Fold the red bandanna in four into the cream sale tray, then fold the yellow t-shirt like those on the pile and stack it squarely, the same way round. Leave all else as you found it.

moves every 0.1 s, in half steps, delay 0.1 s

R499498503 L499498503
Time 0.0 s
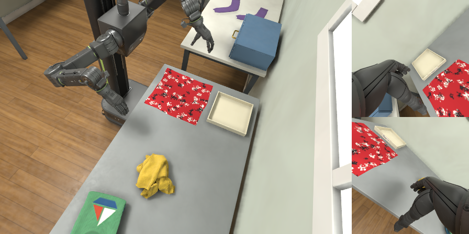C557 R449712398500600500591500458081t513490603i518589604m503590605r489590602l476588586e368702435 L549666468500600500409500543081t513510603i518411604m503410605r489410602l476412586e504633550

B501499495
B503495483
B505490466
B507486451
B508483441
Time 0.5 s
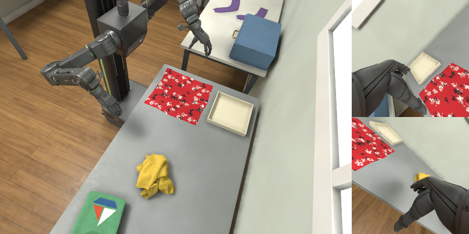C557 R438711394500600500587500451081t513490603i518589604m503590605r489590602l476588586e362702436 L543666456500600500413500549081t513510603i518411604m503410605r489410602l476412586e505633543

B509481435
B509481434
B509482438
B508485446
B506488458
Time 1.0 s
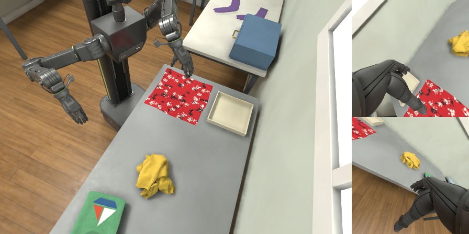C557 R401712384500600500573500432081t513490603i518589604m503590605r489590602l476588586e338702444 L518666420500600500427500568081t513510603i518411604m503410605r489410602l476412586e502633514

B504493474
B501497490
hold
hold
hold
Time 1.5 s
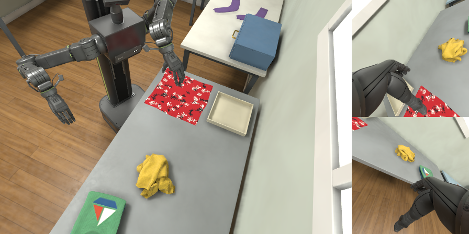C557 R391711384500600500568500427081t513490603i518589604m503590605r489590602l476588586e330702448 L510666412500600500432500573081t513510603i518411604m503410605r489410602l476412586e499633504

hold
R498498501 L499498503
R500486504e500488500 L500486504e499490498
R502468504e500470500 L501468506e499472498
R502452504e501454497 L500452504e498458496
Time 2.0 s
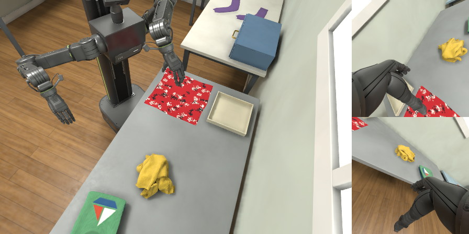C557 R391711383500600500568500427081t513490603i518589604m503590605r489590602l476588586e330702448 L510666411500600500432500573081t513510603i518411604m503410605r489410602l476412586e499633504

R501442502e501448497 L499442503e498450496
R499442503e502446499 L501442502e498448496
R499450503e499448503 L501452502e499450498
L502470504e499466498
L500486504
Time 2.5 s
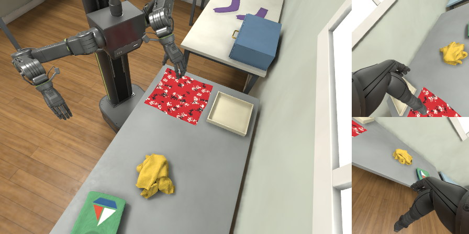C557 R391700383500600500568500427081t513490603i518589604m503590605r489590602l476588586e330691448 L510655411500600500432500573081t513510603i518411604m503410605r489410602l476412586e499623504

hold
hold
L523522523500508500500t500498501i500502501m500502500r500502500l500501501e542500525
R502496504 L546546545500518500500t500494502i500503501r500505500l500503502e584504551
L562566562500526500500t500498501i500502501r500502500l500501501e615516567
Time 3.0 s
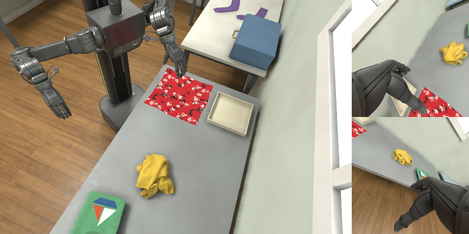C557 R391699383500600500568500427081t513490603i518589604m503590605r489590602l476588586e330689448 L512656413500600500433500574081t513509604i518412605m503411605r489411602l476413586e501620505

L569572568498528501500t500495501i500504501m500503500r500505500l500504502e619530572
L567572567498528501500t500485502i500509502m500506500
L566572565500528500500t500496500i500503500m500505500r500505500l500503502
L567574567500528500500t500499499i500499499m500505500r500503500
L567574569500528500500t500502499i500495498m500505500r500504500l500502501
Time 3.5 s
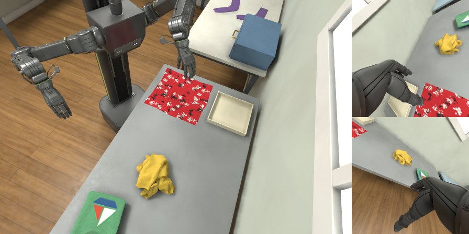C557 R391699383500600500568500427081t513490603i518589604m503590605r489590602l476588586e330689448 L526671425500600500449500586066t513498606i517422607m503417605r490418602l477419589e523625520

L569576568501528502500i500495498
L569574568501528502500t500496500i500499498m500505500r500505500l500503501e565550568
L568574566500530500500t500498500i500502499m500501500r500502500e558554566
L568574566500530500500t500491500i500498499m500502500e553558566
L568574566500528500500t500499500i500496499m500502500r500502500l500503501
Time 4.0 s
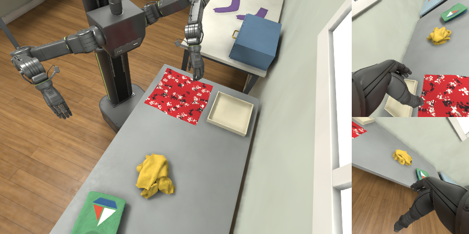C557 R391699383500600500568500427081t513490603i518589604m503590605r489590602l476588586e330689448 L540686438500600500468500595062t513498605i517422606m503423605r490423602l477422590e538635535

R499498503 L569574568500528500500t500497500i500502499m500505500r500505500l500505501
L569576568500528500500t500498499i500509499m500505500
L569574568500528500500t500497500i500510500m500505500r500505500l500505501
L568574566500528500500t500496500i500504500m500504500r500504500
L568574566500528500500t500495500i500505500m500505500r500505500l500504500e521564548
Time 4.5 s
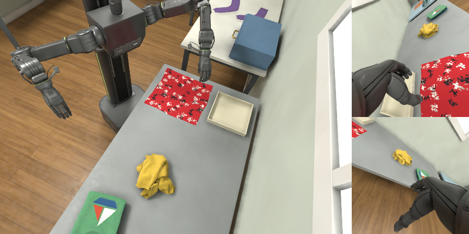C557 R391699383500600500568500427081t513490603i518589604m503590605r489590602l476588586e330689448 L553700450500600499486500599052t513493604i517427605m504428605r490428602l477427591e548649548

L568576566502528499500i500504500m500504500r500504500
L570574565500528500500t500496500i500505500m500505500r500505500l500504500
L568574566500528500500t500496500i500505500
L569574568499528498500t500493500r500505500l500505500
L569576568499528498500t500499500m500502500r500502500l500502500
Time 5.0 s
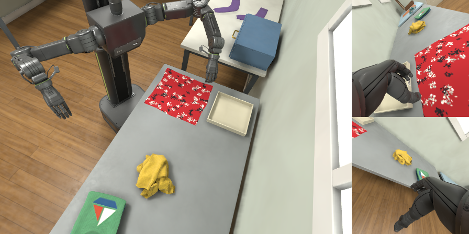C557 R391699383500600500568500427081t513490603i518589604m503590605r489590602l476588586e330689448 L568716463499600500506500600040t513487605i517434605m504435605r490434602l477433592e552663557

L565572563499528498500t500497500i500502500r500502500l500502500
L546550545t501486497i500509499m500505499r500501500
L524526524t500499500i500502500m500502500
L509508509t500493499i500504500m500503500
L500502504502502499500t499507501i500497500m500499500
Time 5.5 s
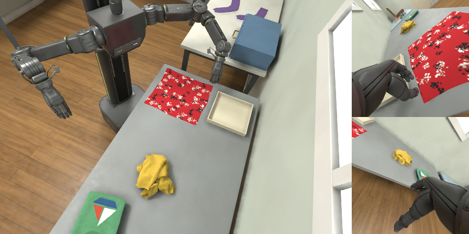C557 R391699383500600500568500427081t513490603i518589604m503590605r489590602l476588586e330689448 L580729474500600499522501598025t513478604i517441605m504439605r490437602l476436592e553672560

Lm500499500
hold
hold
hold
hold
L499496503e498492501
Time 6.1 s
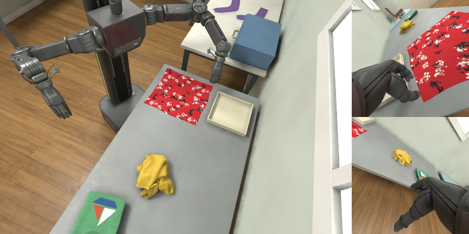C557 R391699383500600500568500427081t513490603i518589604m503590605r489590602l476588586e330689448 L580729474500600500523500597032t512483604i517438605m504438605r490438602l476436592e553672560

hold
hold
hold
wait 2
R499500503
R500506504502500499500
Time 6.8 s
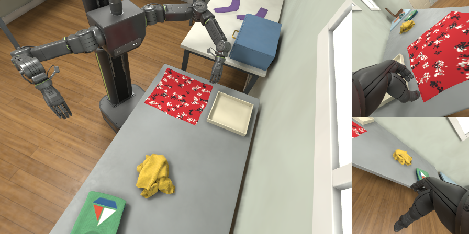C557 R391699383500600500568500427081t513490603i518589604m503590605r489590602l476588586e330689448 L580729474500600500523500597032t512483604i517438605m504438605r490438602l476436592e553671560

R502516505505498496500e501512502
R505526507508496492500e504522500
R509536509511494491500e506530499
R512546512514492487500e506536504
R521556517515490485500e509544505
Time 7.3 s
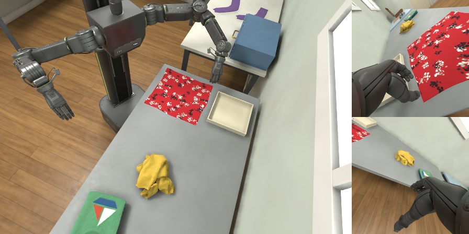C557 R392704385504600505570501429081t513490603i518589604m503590605r489590602l476588586e330692448 L580729474500600500523500597032t512483604i517438605m504438605r490438602l476436592e553671560

R529564520518488481500e513554505
R542572525521486478500e519562503
R555576530524482474500e524568500
R572580538526478469500e531576497
R590578546527472466500e541582493
